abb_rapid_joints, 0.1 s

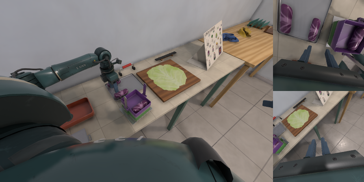R joints 35 70 -30 124 -117 63 24, 489 -274 303, 65 27 -71, 38 -93 0, 18. L joints 37 59 -42 95 -106 89 0, 439 353 124, -2 -14 -99, -40 -90 14, 47. Torso joints 446. Base. Head 27 49. Camera 99 35 611, 59 29 -75, 45 -89 0
T_ROB_R: MoveAbsJ [35.1,69.9,-29.5,124.4,-116.8,63.3,23.7], vmax, fine, tool0;
T_ROB_R: g_MoveTo 17.8;
T_ROB_L: MoveAbsJ [36.8,59.4,-42.3,94.8,-106.3,88.6,0.4], vmax, fine, tool0;
T_ROB_L: g_MoveTo 46.5;
Set_torso [445.9];
Set_base [0.0,0.0,0.0];
Set_head [26.6,48.9];

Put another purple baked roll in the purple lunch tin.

T_ROB_R: MoveAbsJ [35.1,69.9,-29.6,124.3,-116.8,63.3,23.7], vmax, fine, tool0;
T_ROB_L: MoveAbsJ [39.7,56.9,-43.3,83.1,-109.2,85.9,-10.1], vmax, fine, tool0;
